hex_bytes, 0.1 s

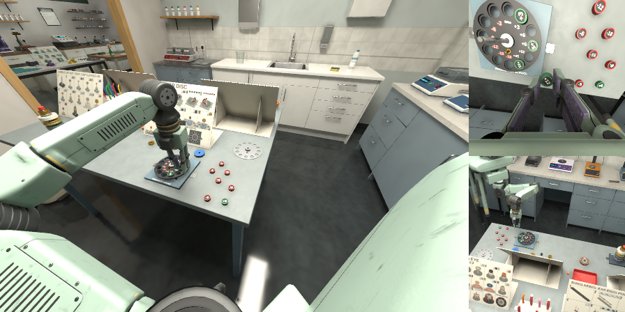R -191 383 407, 1 100 0, 99 -1 -16, 22. Base. Head -34 40. Camera 492, 0 64 76, 100 0 0

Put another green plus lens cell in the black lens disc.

83F77B81380B7ED9C4FEF800800800800800
